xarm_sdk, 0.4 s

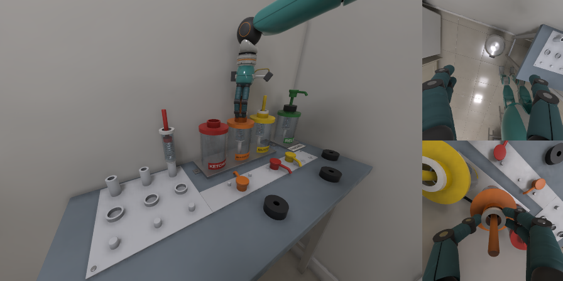R 452 -494 183, -2 4 -100, -44 90 4, 35, tips 0 -27 145, 12 24 145, -12 27 146. L 489 290 368, 0 0 -100, 0 -100 0, 126, tips 0 75 145, 12 -74 147, -12 -74 147. Base. Head -45 24. Camera 173 -65 294, 65 -64 -41, -70 -71 0
right.set_servo_cartesian([451.5, -493.8, 182.5, 177.6, -0.1, -153.9])
right.set_gripper_position(239)
right.move_thumb(0.0, -26.7, 144.7)
right.move_index(11.5, 24.2, 144.6)
right.move_middle(-11.5, 27.3, 146.2)
left.set_servo_cartesian([489.4, 290.2, 368.3, -180.0, 0.0, 0.0])
left.set_gripper_position(850)
left.move_thumb(0.0, 75.1, 145.4)
left.move_index(11.5, -74.1, 146.5)
left.move_middle(-11.5, -74.1, 146.5)
base.move(0.0, 0.0, 0.0)
head.move(-44.6, 23.9)

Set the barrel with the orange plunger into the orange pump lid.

right.set_servo_cartesian([451.4, -493.8, 178.9, 177.8, -0.1, -154.0])
right.set_gripper_position(343)
right.move_thumb(0.0, -33.1, 144.7)
right.move_index(11.5, 36.9, 147.1)
right.move_middle(-11.5, 32.4, 146.2)
left.set_servo_cartesian([489.6, 289.9, 369.2, -179.9, 0.0, 0.0])
base.move(-0.1, 0.0, 0.0)
head.move(-44.5, 24.0)
